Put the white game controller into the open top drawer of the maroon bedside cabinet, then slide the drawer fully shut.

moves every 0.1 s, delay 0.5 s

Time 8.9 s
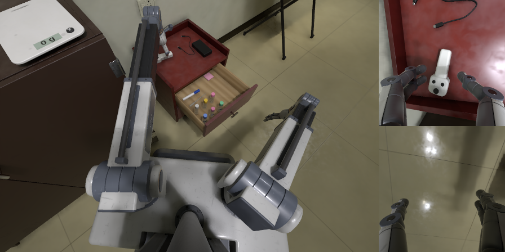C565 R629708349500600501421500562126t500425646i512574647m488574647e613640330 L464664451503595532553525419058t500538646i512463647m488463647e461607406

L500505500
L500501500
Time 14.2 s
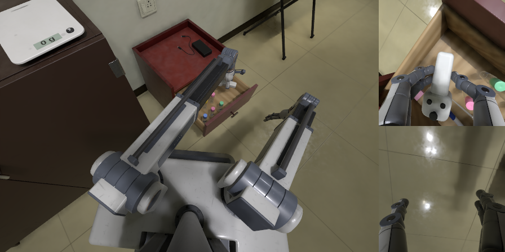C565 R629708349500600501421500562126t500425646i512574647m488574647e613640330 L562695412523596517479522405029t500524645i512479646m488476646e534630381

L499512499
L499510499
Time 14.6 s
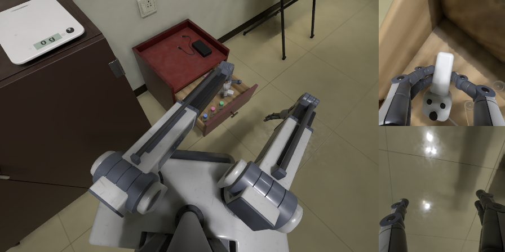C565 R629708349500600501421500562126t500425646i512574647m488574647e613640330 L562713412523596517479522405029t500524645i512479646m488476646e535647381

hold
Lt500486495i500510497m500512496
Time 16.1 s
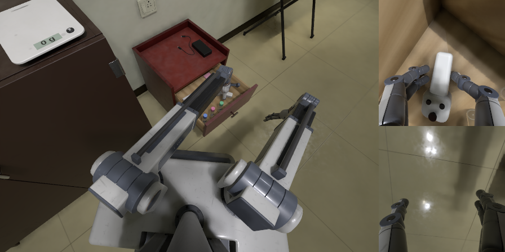C565 R629708349500600501421500562126t500425646i512574647m488574647e613640330 L562718412523596517479522405042t500527644i512468646m488468647e535653381

L500449498503508507500t500493500
L501444496504514514500t500491499
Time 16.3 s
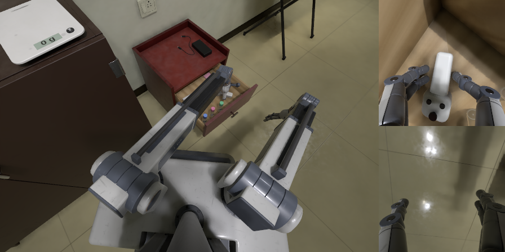C565 R629708349500600501421500562126t500425646i512574647m488574647e613640330 L562718412523596517479522405045t500530644i512468646m488468647e535653381

L502445487504518518500t500493499
L503450475504519519500
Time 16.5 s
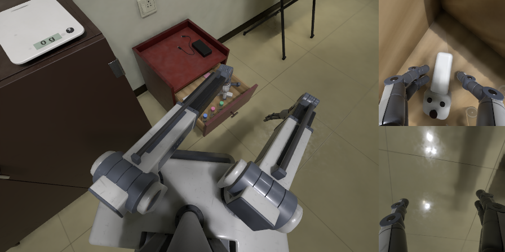C565 R629708349500600501421500562126t500425646i512574647m488574647e613640330 L562716412523596517479522405056t500541646i512468646m488468647e535652381

L503461462503518518500
L503473452502515515500
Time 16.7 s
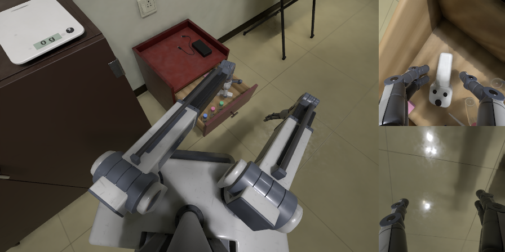C565 R629708349500600501421500562126t500425646i512574647m488574647e613640330 L562707412521596518475523406056t500542646i512468646m488468647e535645381

L502483445501511512500
L501489443500509510500
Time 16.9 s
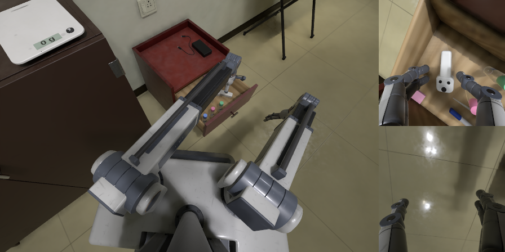C565 R629708349500600501421500562126t500425646i512574647m488574647e613640330 L562696411513597519463522410050t500536646i512468646m488468647e538635379

L502491442500509510500
L503492443499509509500
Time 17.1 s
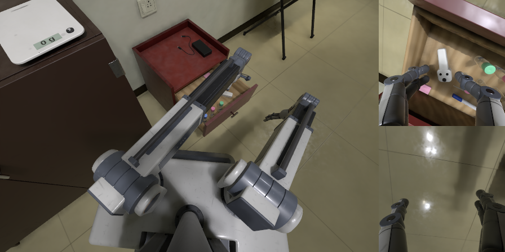C565 R629708349500600501421500562126t500425646i512574647m488574647e613640330 L562687405503598521449519416048t500533645i512468646m488468647e544626375

L502498446499508509500
L501509451499507508500
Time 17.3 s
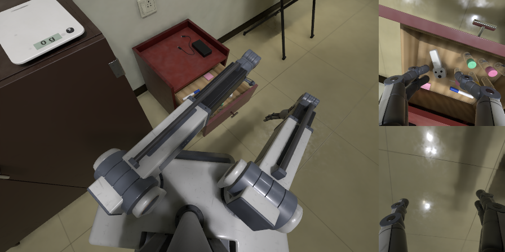C565 R629708349500600501421500562126t500425646i512574647m488574647e613640330 L563682392494597522437514423048t500533645i512468646m488468647e549620360

L501523463499505506500
L500534480499503503500
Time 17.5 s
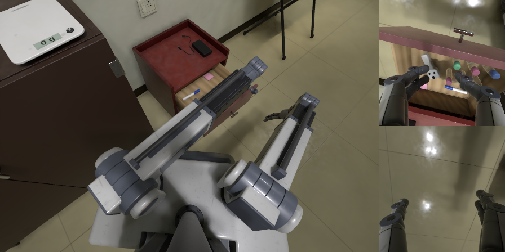C565 R629708349500600501421500562126t500425646i512574647m488574647e613640330 L563680383490597523433510426048t500533645i512468646m488468647e550620354

L500536493
L500528498
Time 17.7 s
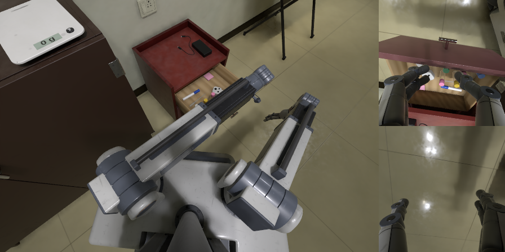C565 R629708349500600501421500562126t500425646i512574647m488574647e613640330 L564679371485596523428506431048t500533645i512468646m488468647e553619344

L500517499500500500500
hold
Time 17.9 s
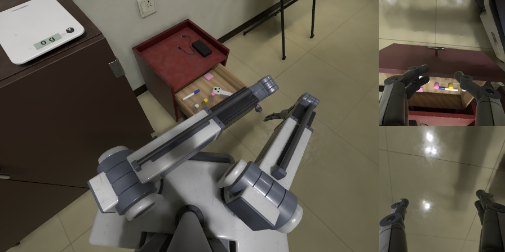C565 R629708349500600501421500562126t500425646i512574647m488574647e613640330 L564682362481595524425502434048t500533645i512468646m488468647e554620334

hold
hold
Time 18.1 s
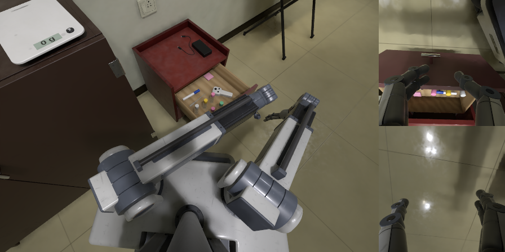C565 R629708349500600501421500562126t500425646i512574647m488574647e613640330 L564689359480595524424500435048t500533645i512468646m488468647e555626330

hold
L496499504
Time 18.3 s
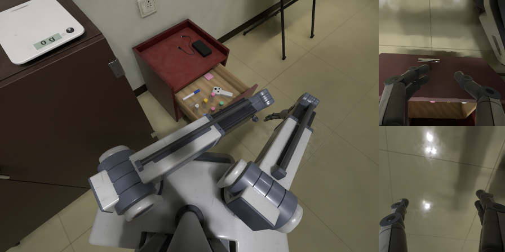C565 R629708349500600501421500562126t500425646i512574647m488574647e613640330 L564695359480595524424500435048t500533645i512468646m488468647e556632330

L493498509
L490498512
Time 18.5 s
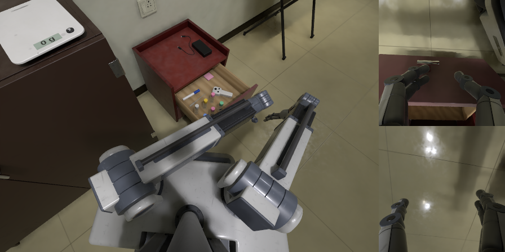C565 R629708349500600501421500562126t500425646i512574647m488574647e613640330 L564696359480595524424500435048t500533645i512468646m488468647e556633330

L489497513
L488498514500500499500
L486498517
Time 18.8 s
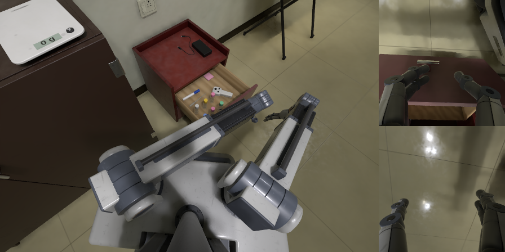C565 R629708349500600501421500562126t500425646i512574647m488574647e613640330 L564696359480595524424500435048t500533645i512468646m488468647e556633330

L481498522
L477498526m500499500
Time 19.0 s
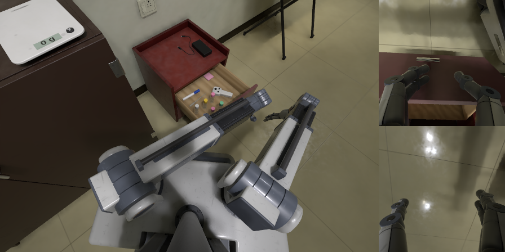C565 R629708349500600501421500562126t500425646i512574647m488574647e613640330 L562696361480595524424500435048t500533645i512468646m488468647e555633331

L472498532
L470498535
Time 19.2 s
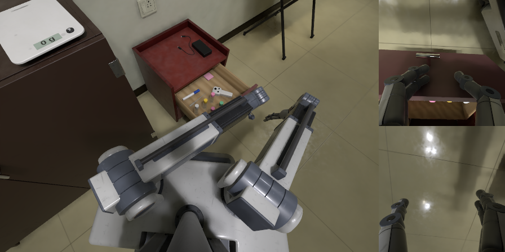C565 R629708349500600501421500562126t500425646i512574647m488574647e613640330 L560696363480595524423500436048t500533645i512468646m488468647e553633333

L468498537
L469499536
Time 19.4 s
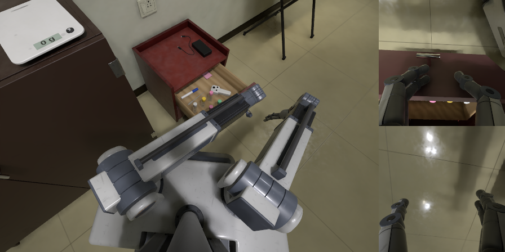C565 R629708349500600501421500562126t500425646i512574647m488574647e613640330 L557696368481595523423500436048t500533645i512468646m488469647e549633338

L468499536m500499500
L468499536
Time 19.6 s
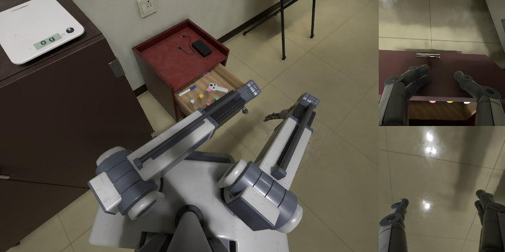C565 R629708349500600501421500562126t500425646i512574647m488574647e613640330 L551695374481595523423500436048t500533645i512468646m488468647e545633343

L468498537
L469498536
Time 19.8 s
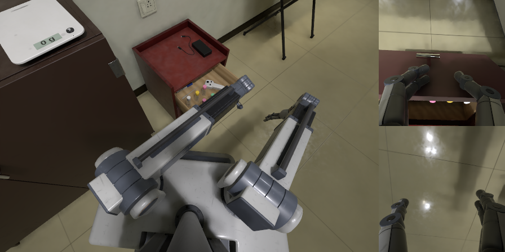C565 R629708349500600501421500562126t500425646i512574647m488574647e613640330 L547695379481595523423500436048t500533645i512468646m488468647e542633346

L470499535
L471499533
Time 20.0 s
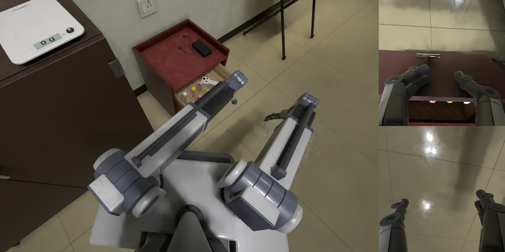C565 R629708349500600501421500562126t500425646i512574647m488574647e613640330 L541696386481595523423500436048t500533645i512468646m488468646e538633352

L475499528
L480499522
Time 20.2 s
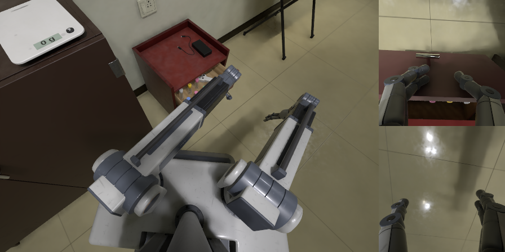C565 R629708349500600501421500562126t500425646i512574647m488574647e613640330 L535696393481595523423500436048t500533645i512468646m488468646e533633357

L486499516
L489499512m500501501
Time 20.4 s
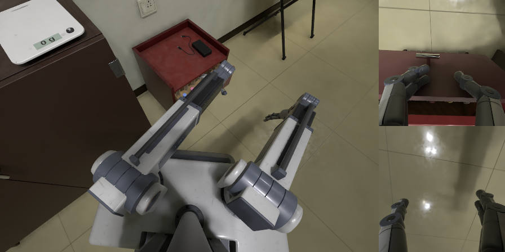C565 R629708349500600501421500562126t500425646i512574647m488574647e613640330 L529695400481595523423500436048t500533645i512468646m488468646e528633364

L491499510
L492499509500499500500
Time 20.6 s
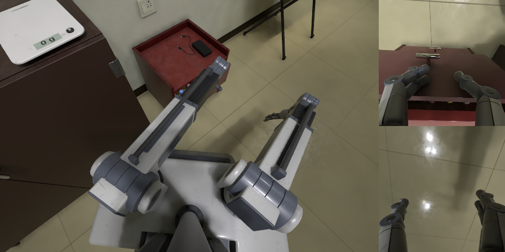C565 R629708349500600501421500562126t500425646i512574647m488574647e613640330 L524695406481595523423500436048t500533645i512468646m488468646e524633369

L492499509
L492499508
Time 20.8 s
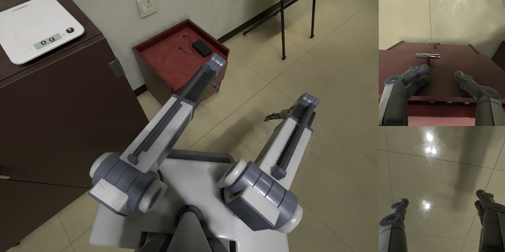C565 R629708349500600501421500562126t500425646i512574647m488574647e613640330 L520695410481595523423500436049t500533645i512468646m488467646e521633373

hold
hold
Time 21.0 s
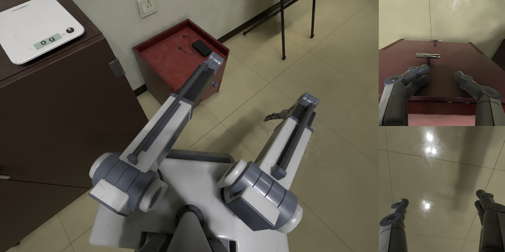C565 R629708349500600501421500562126t500425646i512574647m488574647e613640330 L519695412481595524423500436048t500533645i512468646m488467647e519633375

hold
L500499498t500503500i500497500m500497500
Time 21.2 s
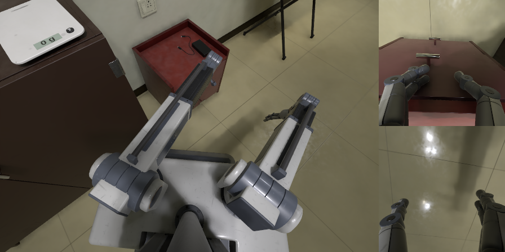C565 R629708349500600501421500562126t500425646i512574647m488574647e613640330 L517695414481595523423500436048t500533645i512468646m488468647e518633377

L506498491t500512500i500488500m500486500
L517493480t500520500i500480500m500475499
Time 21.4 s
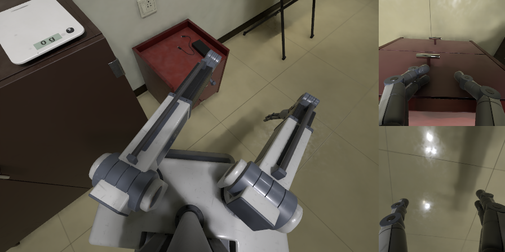C565 R629708349500600501421500562126t500425646i512574647m488574647e613640330 L517695415481595523423500436048t500533645i512468646m488468647e517633378

R500499499 L524485472t500524500i500475500m500473499
L525476470t500525500i500474500m500474499
L522471473t500524500i500476500m500482501
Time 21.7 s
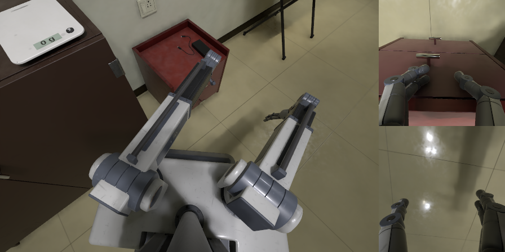C565 R629708349500600501421500562126t500425646i512574647m488574647e613640330 L517695415481595523423500437048t500533645i512468646m488468647e517633378

L517475480m500489501
L511482487m500493500
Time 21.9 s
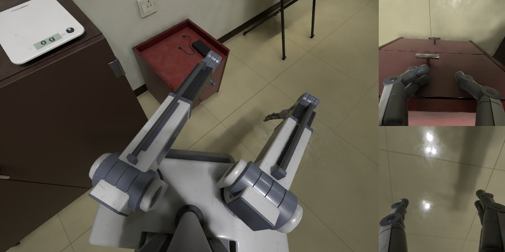C565 R629708349500600501421500562126t500425646i512574647m488574647e613640330 L518695413481595523423500436054t500536646i512465647m488465647e518633377

L505491493t500503499
Li500499500
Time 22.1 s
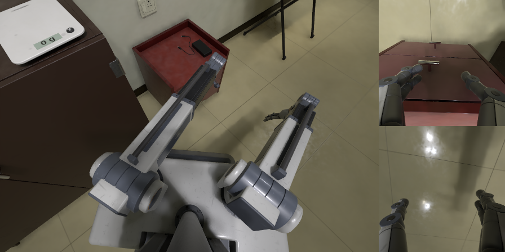C565 R629708349500600501421500562126t500425646i512574647m488574647e613640330 L524692406480595524424500435093t500555646i512446647m488443647e524629369

hold
L500499500
